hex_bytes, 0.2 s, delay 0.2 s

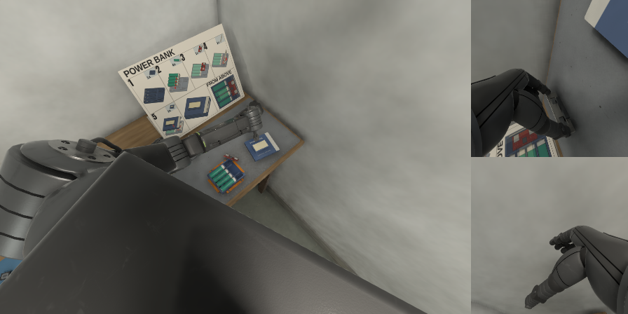R 248 29 305, -42 27 87, 91 13 40, 81, tips 13 -10 103, 18 89 104, 3 90 105, -11 90 102, -24 88 86. L 59 645 540, -42 76 49, -76 0 -65, 41, tips 15 -4 106, 13 -77 107, 6 -37 60, -8 -34 54, -18 -33 48. Base. Head 28 63. Camera 666, 0 89 45, 100 0 0

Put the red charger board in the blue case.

80180380C8008008000008008008008008008008008008008008008008008008008018F46E296D80398BBF38017E17F580682C7FD8008007F28018017EE800800800800800800800800
